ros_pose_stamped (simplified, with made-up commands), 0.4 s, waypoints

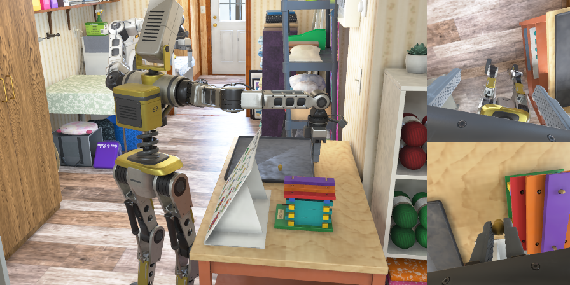R 64 -712 191, 1 1 -100, -86 -52 -1, 17. L 380 133 404, 0 0 -100, 0 -100 0, 110. Base. Camera -1381 -1289 797, 77 54 -34, 57 -82 -3
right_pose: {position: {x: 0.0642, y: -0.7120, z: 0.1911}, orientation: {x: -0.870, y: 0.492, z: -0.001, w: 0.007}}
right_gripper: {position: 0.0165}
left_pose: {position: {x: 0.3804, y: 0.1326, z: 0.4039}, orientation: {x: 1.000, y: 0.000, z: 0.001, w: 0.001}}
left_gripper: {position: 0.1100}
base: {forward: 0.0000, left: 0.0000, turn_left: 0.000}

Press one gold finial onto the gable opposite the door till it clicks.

right_pose: {position: {x: -0.0039, y: -0.7743, z: 0.1900}, orientation: {x: -0.847, y: 0.532, z: 0.000, w: 0.001}}
right_gripper: {position: 0.0000}
left_pose: {position: {x: 0.3805, y: 0.1327, z: 0.4035}, orientation: {x: 1.000, y: 0.001, z: 0.001, w: 0.000}}
